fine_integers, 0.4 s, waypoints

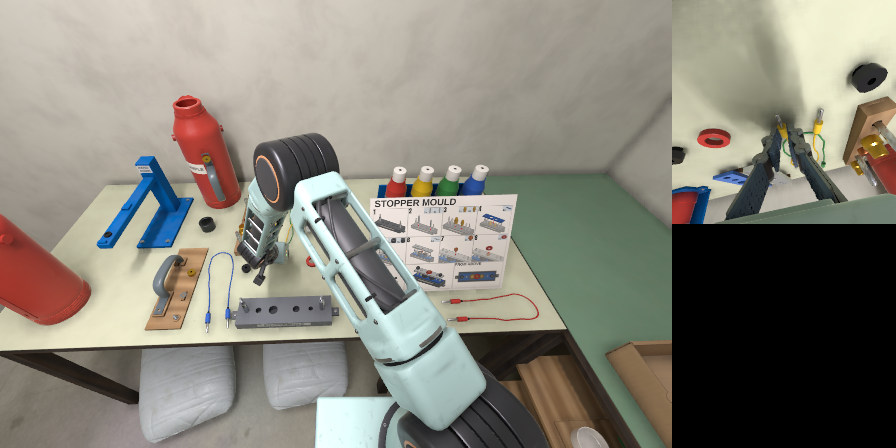R 572 318 24, 59 -3 -81, 5 100 0, 12. Base. Head 0 47. Camera -1 135 782, 68 0 -73, 0 -100 0
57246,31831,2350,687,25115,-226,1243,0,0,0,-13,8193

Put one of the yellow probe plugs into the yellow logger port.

62209,31651,17247,849,24335,-300,13,-3,2,1,-20,8193
